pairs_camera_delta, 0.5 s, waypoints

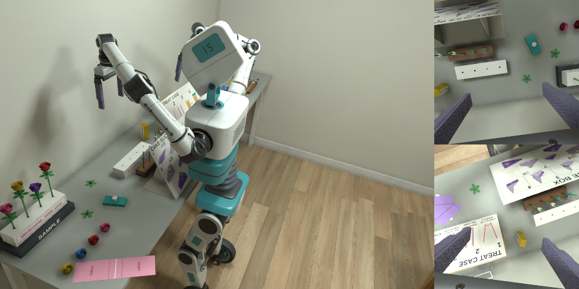R -157 -356 1753, -26 79 55, -73 22 -65, 128. L -468 -200 1459, -10 81 57, -37 51 -78, 128. Base. Camera 1175, 10 -81 -57

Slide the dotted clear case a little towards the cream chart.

R: position x=+18 y=-68 z=+99 rotation rx=-15.8 ry=+29.0 rz=+34.0 | L: position x=+0 y=+0 z=+0 rotation rx=+0.0 ry=+0.0 rz=+0.0 | base forward=+0 left=+0 turn_left=+0.0
